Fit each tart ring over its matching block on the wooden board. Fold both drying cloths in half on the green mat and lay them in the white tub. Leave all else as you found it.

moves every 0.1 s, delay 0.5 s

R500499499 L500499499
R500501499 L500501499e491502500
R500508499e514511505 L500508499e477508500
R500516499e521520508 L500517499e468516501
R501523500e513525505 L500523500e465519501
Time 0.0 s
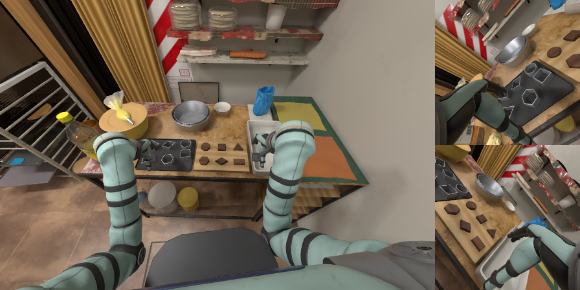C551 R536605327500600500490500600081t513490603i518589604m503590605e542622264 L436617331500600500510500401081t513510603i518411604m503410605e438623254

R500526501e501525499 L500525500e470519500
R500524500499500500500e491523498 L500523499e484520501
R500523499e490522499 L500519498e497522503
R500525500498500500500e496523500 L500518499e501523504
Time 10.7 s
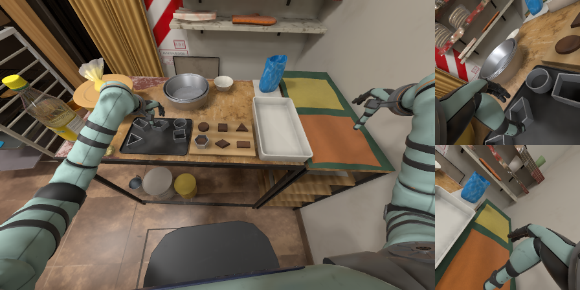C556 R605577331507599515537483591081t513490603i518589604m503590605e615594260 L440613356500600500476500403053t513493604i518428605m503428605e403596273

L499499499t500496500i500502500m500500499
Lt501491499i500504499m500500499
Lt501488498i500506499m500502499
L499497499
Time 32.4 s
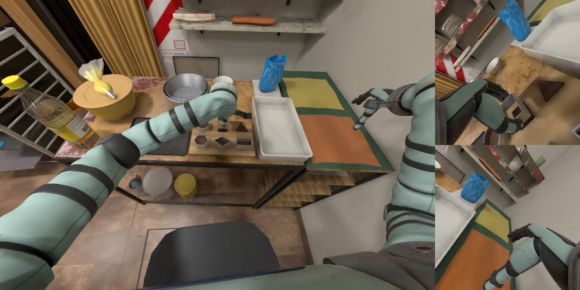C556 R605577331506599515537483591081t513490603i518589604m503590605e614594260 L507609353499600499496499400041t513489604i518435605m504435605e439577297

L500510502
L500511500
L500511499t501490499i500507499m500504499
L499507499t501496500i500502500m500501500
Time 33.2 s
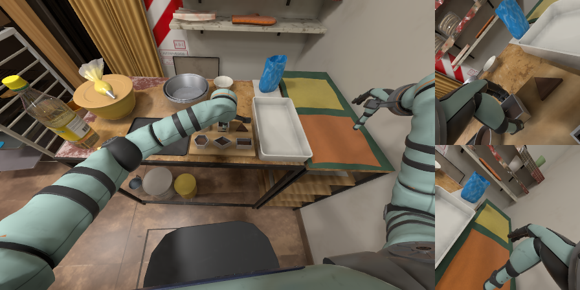C556 R605577331507599515537483591081t513490603i518589604m503590605e614594260 L508615353500600500496500400041t512490604i518436605m504435605e441580296

Lt500504500i500494500m500494500
Lt500504500
Lt500502500
L499492499
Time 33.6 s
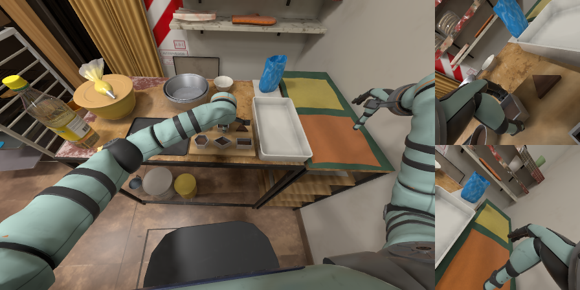C556 R605577331506599515537483591081t513490603i518589604m503590605e614594260 L508616353500600500496500400045t513492604i518434605m504433605e440581295

L499481499t500499500
L491474497500499500500t500501500i500497500m500497500e493489505
L476472494500496500500
L462478492500493500500m500498500
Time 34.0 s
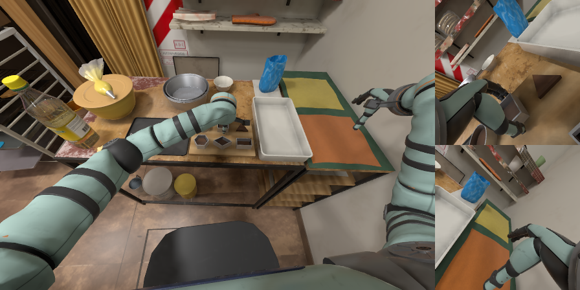C556 R605577331506599515537483591081t513490603i518589604m503590605e614594260 L508616353500600500496500400054t513495604i518428605m504428605e440581295

L453489490500491500500t500501500
L449497490500490501500
L448499490499490501500
L448499489499490500500
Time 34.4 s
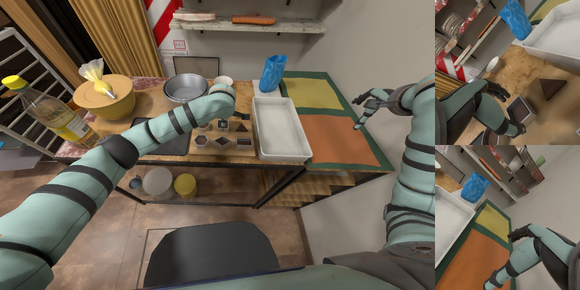C556 R605577331506599515537483591081t513490603i518589604m503590605e614594260 L503606352500600500499500400057t513495604i518426606m504426605e436577297

L448499489499490500500e462501486
L448499490499489501500
L447499490499489501500
L447499489500490500500
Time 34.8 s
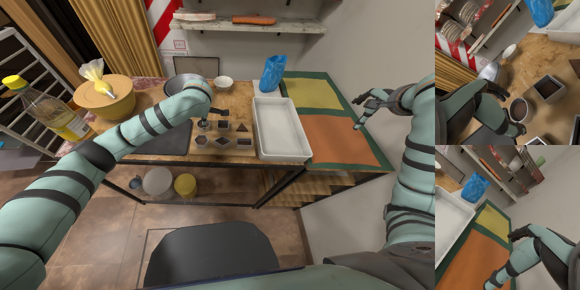C556 R605577331506599515537483591081t513490603i518589604m503590605e614594260 L482604349500600501513501401058t513496604i518425605m504425605e420581293

L448500489500490500500
L448500489499490501500
L448499490499490501500
L448499490500489501500
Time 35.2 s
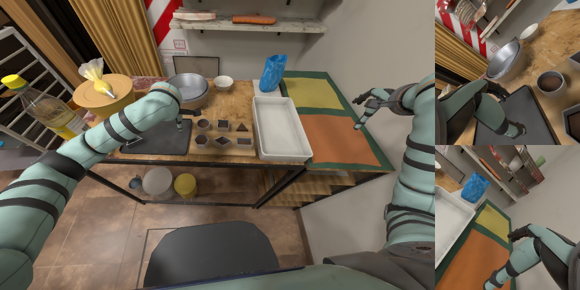C556 R605577331506599515537483591081t513490603i518589604m503590605e615594260 L459603345500600500529500404058t513496604i518425605m504425605e403581285

L449501490500490500500
L460506491499492500500
L476514494499495501500
L488515497500498501500
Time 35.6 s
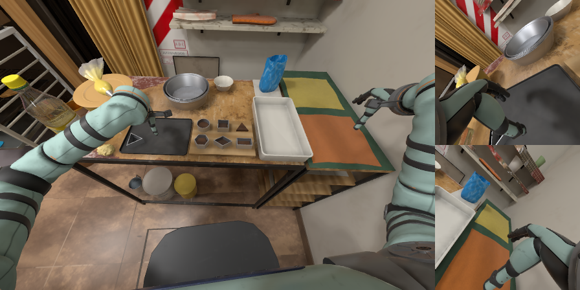C556 R605577331506599515537483591081t513490603i518589604m503590605e615594260 L439604341500600500541500409058t513496604i518425605m504425605e392580277

hold
L500500499
hold
hold
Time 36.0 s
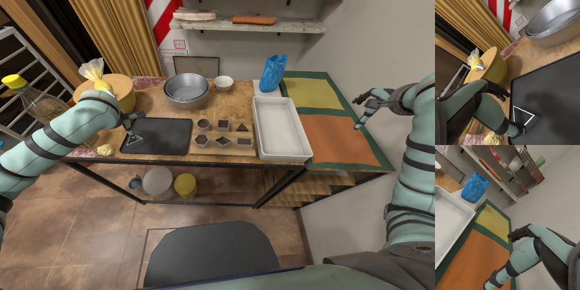C556 R605576331506599515537483591081t513490603i518589604m503590605e615594260 L420606338500600500553500415058t513496604i518425605m504425605e381577266

hold
hold
hold
hold
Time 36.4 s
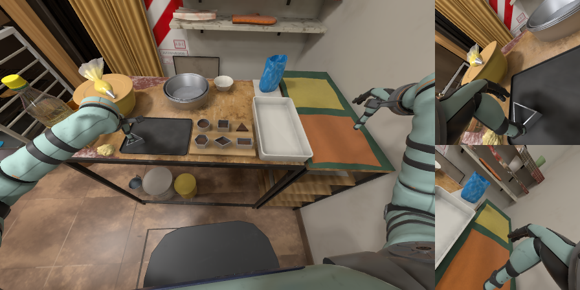C556 R605577331507599515537483591081t513490603i518589604m503590605e615594260 L418609337500600500554500416058t513496604i518425605m504425605e380579263

L501507500
L501515500
L500517499
L500516499t500497500i500502500m500503500
L500511499t500492500i500508500m500508500
L500504499t500488500i500511500m500512500
Lt500489500i500511500m500511500
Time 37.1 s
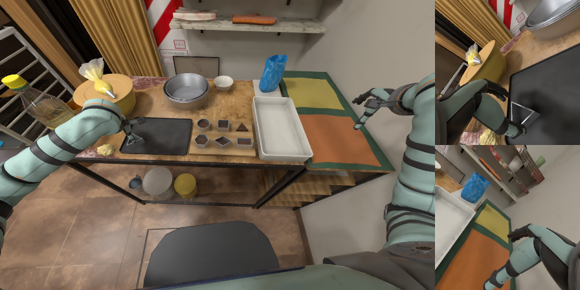C556 R605577331507599515537483591081t513490603i518589604m503590605e615594260 L418613337500600500553500416058t513496604i518425605m504425605e381580263

Lt500498500i500501500m500499500
L500498499500499500500t500493499i500501499m500499499
Lt501488498i499504499m500501499
Lm500503499
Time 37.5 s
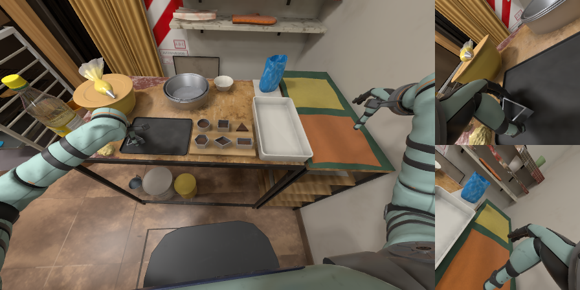C556 R605577331507599515537483591081t513490603i518589604m503590605e615594260 L418618337500600500554500416049t513491605i518430606m504430605e381583262

L499496499t501489498i499509499m501507499
L499487499m501508499
L502476500
L512467501500502500500
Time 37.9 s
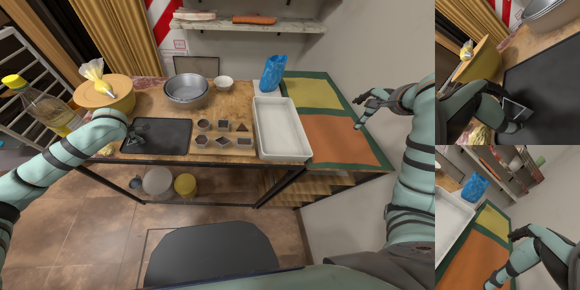C556 R605577331507599515537483591081t513490603i518589604m503590605e615594260 L418618337500600500554500416041t513487604i518433605m503432605e381583262

L524464502500504500500
L538475504500506500500t500488498m501505499
L547489506500508500500
L550496507500508500500
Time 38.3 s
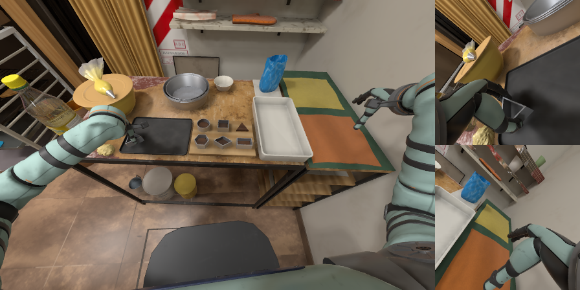C556 R605577331507599515537483591081t513490603i518589604m503590605e615594260 L418615338500600500554500416040t513487604i518435605m503433605e381582262

L551497507500508499500
L551498506500509499500
L551498506500509500500
L550498506501508500500e538505520
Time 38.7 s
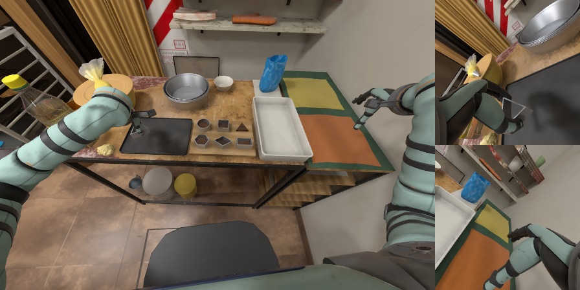C556 R605577331507599515537483591081t513490603i518589604m503590605e615594260 L431603339499600500548500412040t513487604i518435605m503434605e385578271

L550499506501508499500
L551499506500508499500
L551498506500508499500
L550498506501509499500
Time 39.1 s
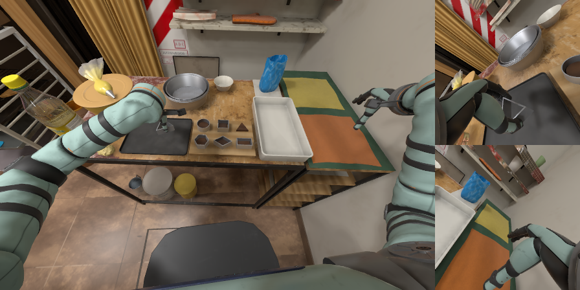C556 R605577331507599515537483591081t513490603i518589604m503590605e615594260 L454603343499600499536500407040t513487604i518435605m503434605e399579283

L550498506501509499500
L549498506501508499500
L549498506501508499500
L550499506501509499500
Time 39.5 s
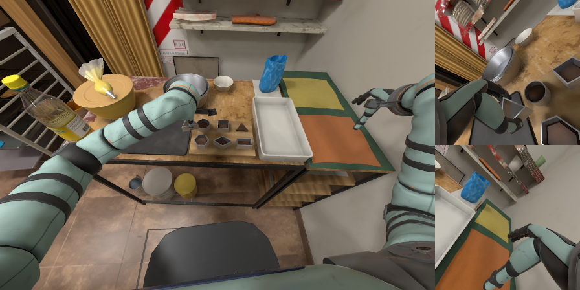C556 R605577331507599515537483591081t513490603i518589604m503590605e614594260 L480603346499600499523499403040t513487604i518435605m503434605e421580293

L550499506501508499500
L547500506500508499500
L542503505500508499500t499488499m501506499
L528510503501505499500
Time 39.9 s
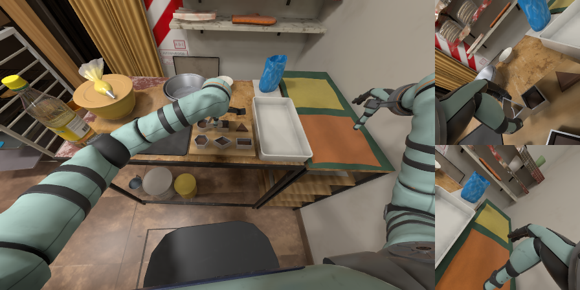C556 R605577331507599515537483591081t513490603i518589604m503590605e614594260 L500603349499600500512500401040t513487604i518435605m503434605e434577297

L513515502e510497497
L503510501501501498500e502497501
hold
L498499499
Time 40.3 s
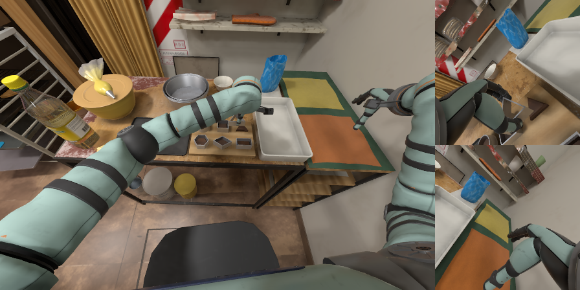C556 R605577331507599515537483591081t513490603i518589604m503590605e614594260 L522604352499600499499499400040t513487604i518435605m503434605e453572298

hold
hold
hold
hold
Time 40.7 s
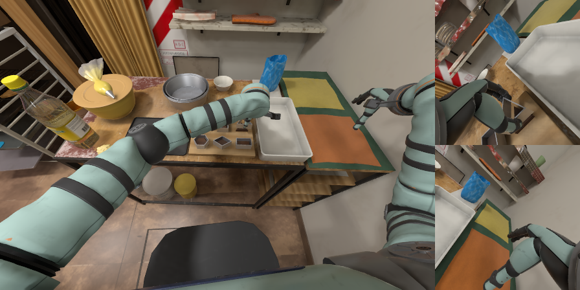C556 R605577331507599515537483591081t513490603i518589604m503590605e614594260 L528609353500600500496500400040t512487605i518435605m503434605e460569297

L498498498
hold
L498498499t501487498i499506499
hold
hold
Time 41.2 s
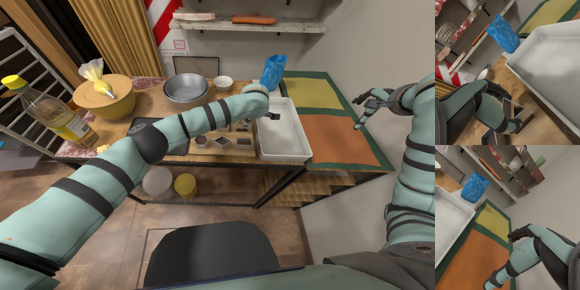C556 R605577331506599515537483591081t513490603i518589604m503590605e614594260 L528609353500600500496500400040t512487605i518435605m503434605e459570297

L499503498501498502500
L498508498501497503500e507497499
L498510498500498502500e505496500
L499510499t501491499i499505500m501505499e503497500
L499507499t500497500i500502500m500502500e502497501
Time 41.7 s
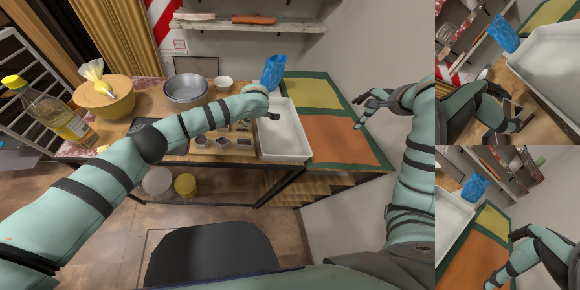C556 R605577331506599515537483591081t513490603i518589604m503590605e614594260 L528609353500600500496500400040t512487605i518435605m503434605e459570297

Lt500501500i500499500m500499500e501496501
Lt500501500i500499500
L499500499t500502500i500498500m500498500
Lt500502500i500498500m500497500
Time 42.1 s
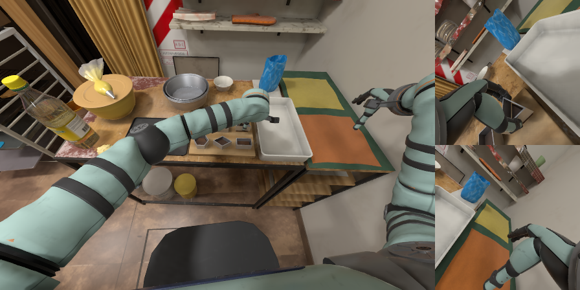C556 R605577331506599515537483591081t513490603i518589604m503590605e614594260 L528613353497600500499500400040t512487605i518435605m503434605e460569297

Lt500506500i500494500m500494500
L499498498t500505500i499494500m501495500
Lt501503500i499496500m501498500
L499496498
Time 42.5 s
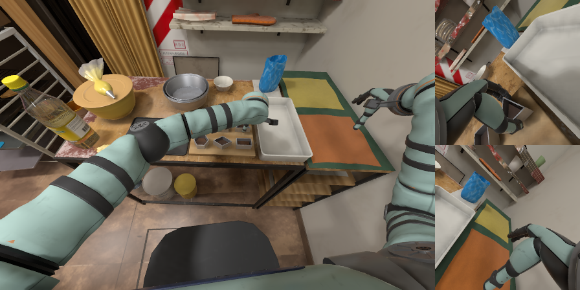C556 R605577331507599515537483591081t513490603i518589604m503590605e614594260 L528615353497600500499500400043t512489605i518433605m503432605e460568297

L499486499m500501500
R496498499t500502501i500498501m500497500 L497476499t500503500i500497500m500497500
R483500499t500505501i500495501m500495500 L487472498500501500500t500509500i500492500m500492500
R468502498499499500500m500495500e511485500 L476473496500502500500t500510500i500490500m500490500
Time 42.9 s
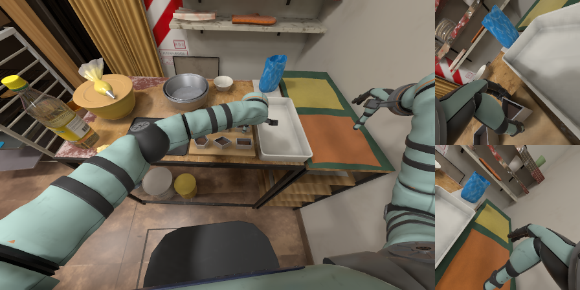C556 R605577331506599515537483591081t513490603i518589604m503590605e614594260 L528615353497600500499500400053t512493605i518428605m503427605e460568297

R456504498498498501500t500503501i500499500m500499500 L467482496500503500500i500493500
R449506498498497501500t500511501i500495501m500497500 L462492495500504500500e459502504
R447505499499497501500t500501500i500499500m500498500e505474521 L460497495499504500500e458503502
R447505499498497502500t500507501i500495501m500497500e504468525 L460498496499504500500
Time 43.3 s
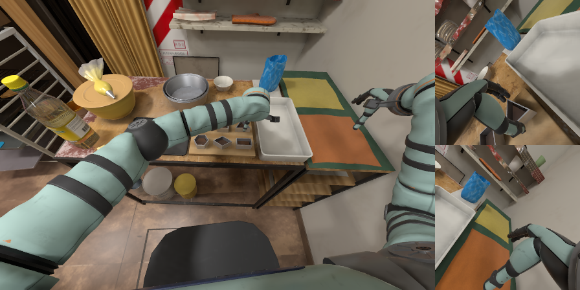C556 R603577331506599515537483591081t513491604i518588605m503588605e614593260 L527608353497600500498500400057t513495605i518425605m503426605e457565299

R448506498498497502500t500496499i500501499m500499500e495473531 L461498496499504500500
R447506498498497502500 L461497495499504500500
R446506498498497502500m500501500e482477541 L461498495499504500500
R446505498498497501500e477475542 L461498495500504500500
